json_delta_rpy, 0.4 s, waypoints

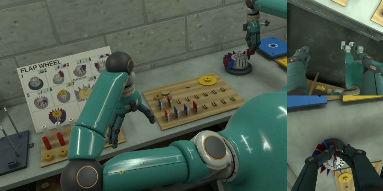R 506 -523 111, -10 4 -99, -90 42 11, 0, tips 0 -7 145, 12 9 146, -12 8 147. L 311 319 208, 0 0 -100, 0 -100 0, 126, tips 0 75 145, 12 -74 147, -12 -74 147. Base. Camera -270 594 777, 71 -41 -57, -57 -81 -13

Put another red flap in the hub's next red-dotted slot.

{"right": {"position": {"x": 0.0, "y": 0.0, "z": -7.9}, "rotation": {"roll": 0.0, "pitch": -0.1, "yaw": 0.0}, "thumb": {"thumb_x": 0.0, "thumb_y": 10.3, "thumb_z": -4.6}, "index": {"index_x": 0.0, "index_y": -7.3, "index_z": -2.8}, "middle": {"middle_x": 0.0, "middle_y": -8.8, "middle_z": -3.8}}, "left": {"position": {"x": 0.1, "y": 0.3, "z": 0.2}}, "base": {"forward": 0.2, "left": 0.1, "turn_left": 0.0}}
